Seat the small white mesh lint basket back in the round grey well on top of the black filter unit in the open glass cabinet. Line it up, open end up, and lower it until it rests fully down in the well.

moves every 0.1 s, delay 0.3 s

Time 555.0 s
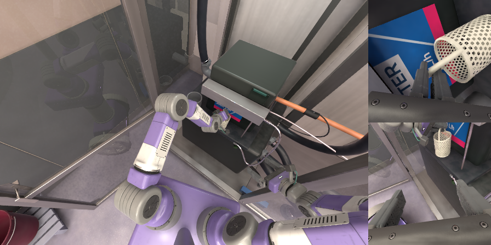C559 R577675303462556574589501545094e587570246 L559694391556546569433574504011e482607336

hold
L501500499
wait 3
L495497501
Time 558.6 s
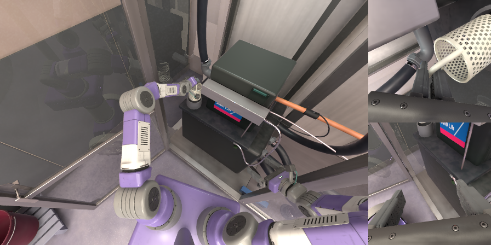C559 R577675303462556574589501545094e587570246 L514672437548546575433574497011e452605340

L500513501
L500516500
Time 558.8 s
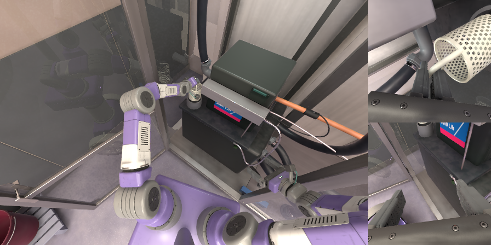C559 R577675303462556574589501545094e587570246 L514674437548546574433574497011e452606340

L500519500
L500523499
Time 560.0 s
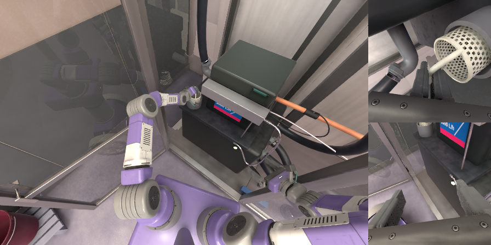C559 R577675303462556574589501545094e587570246 L514693438548546575433574497011e452621344

hold
hold
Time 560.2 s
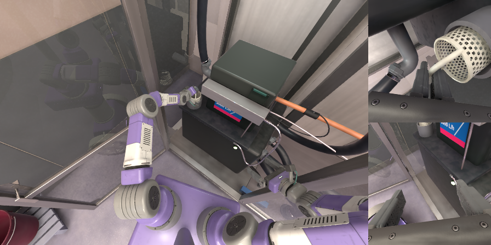C559 R577675303462556574589501545094e587570246 L514693438548546575433574497011e452621344

hold
hold
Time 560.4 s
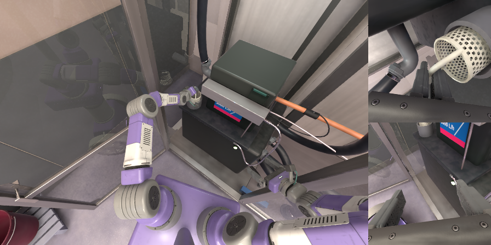C559 R577675303462556574589501545094e587570246 L514693438548546575433575497011e452621344

hold
hold
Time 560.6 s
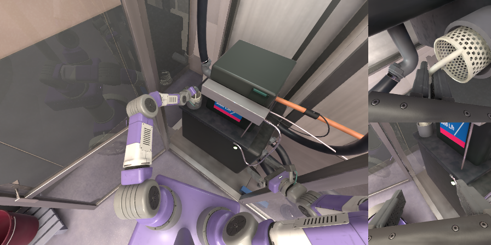C559 R577675303462556574589501545094e587570246 L514693438548546575433575497011e452621344

hold
hold
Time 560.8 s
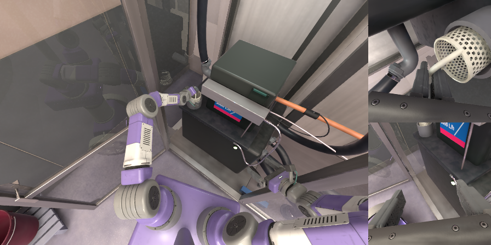C559 R577675303462556574589501545094e587570247 L514693438548546575433575497011e452621344

hold
L498498497
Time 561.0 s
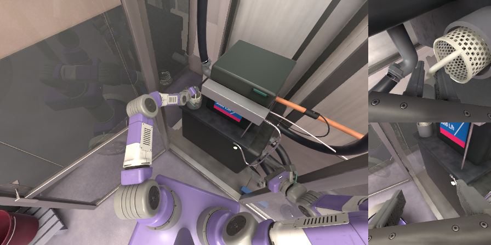C559 R577675303462556574589501545094e587570246 L514693438548546575433574497029e452621344

L495495493
L491491488
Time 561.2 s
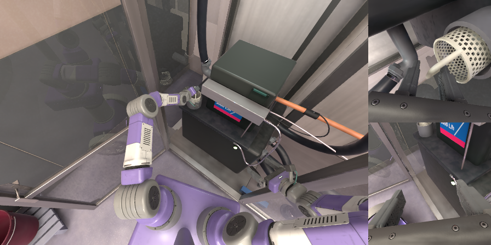C559 R577675303462556574589501545094e587570246 L514693438548546575433574497036e452621344

L489488483
L487484479
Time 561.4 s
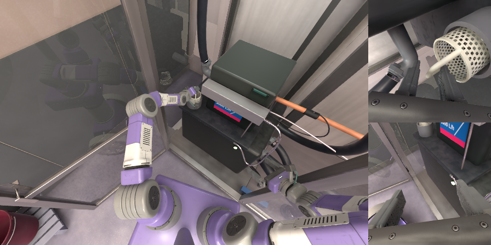C559 R577675303462556574589501545094e587570246 L514692437548546575433574497036e451620344

L485479477e488467488
L485477477
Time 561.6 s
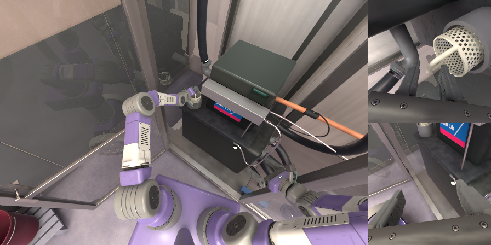C559 R577675303462556574589501545094e587570246 L512690434548546575433574497036e449617343

L487479479
L489483484
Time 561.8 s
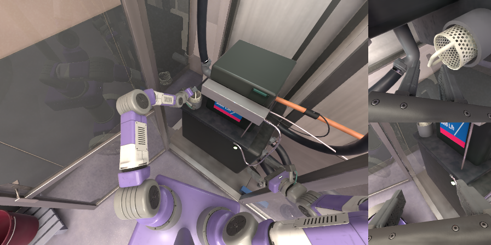C559 R577675303462556574589501545094e587570246 L508686428548546575433574497036e446611341

L493488489
L496493493
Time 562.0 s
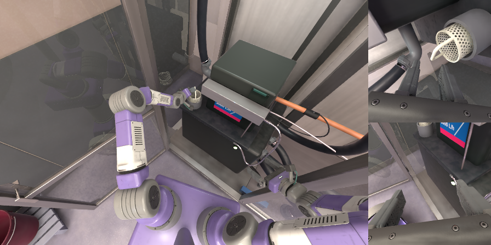C559 R577675303462556574589501546094e587570247 L505681423548546575433574497036e444603338

hold
hold
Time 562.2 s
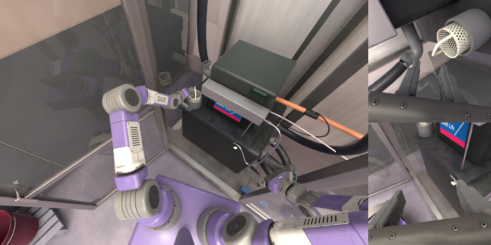C559 R577675303462556574589501546094e587570246 L503677420548546575433574497036e441599336

hold
hold
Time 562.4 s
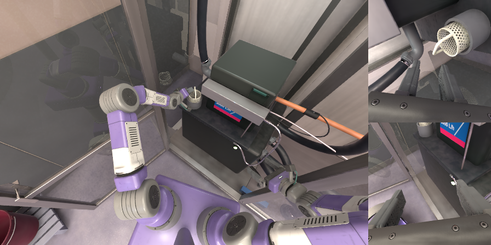C559 R577675303462556574589501545094e587570246 L502676419548546575433574497036e440596334

hold
hold
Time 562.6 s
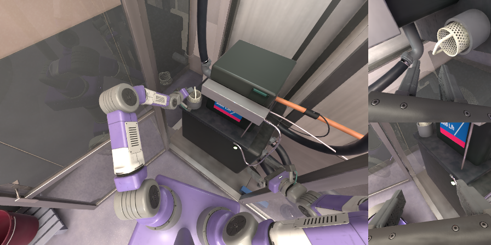C559 R577675303462556574589501545094e587570246 L502676419548546575433574497036e440596334

hold
hold
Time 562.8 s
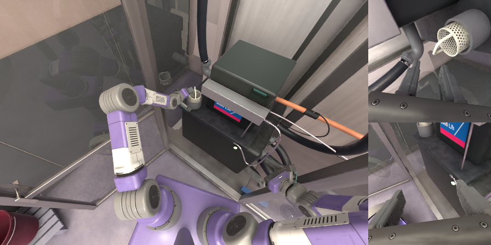C559 R577675303462556574589501545094e587570246 L502676419548546575433574497036e440596334

hold
hold
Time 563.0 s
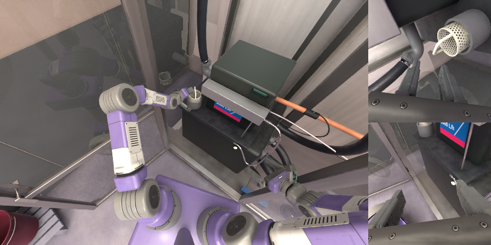C559 R577675303462556574589501545094e587570246 L502676419548546575433574497036e440596334

hold
hold
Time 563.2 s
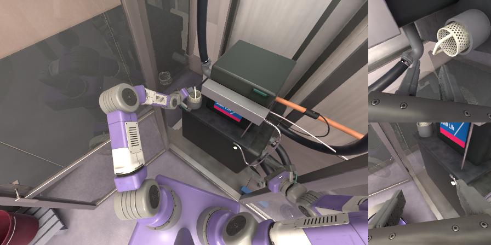C559 R577675303462556574589501545094e587570246 L502676419548546575433574497036e440596334

done
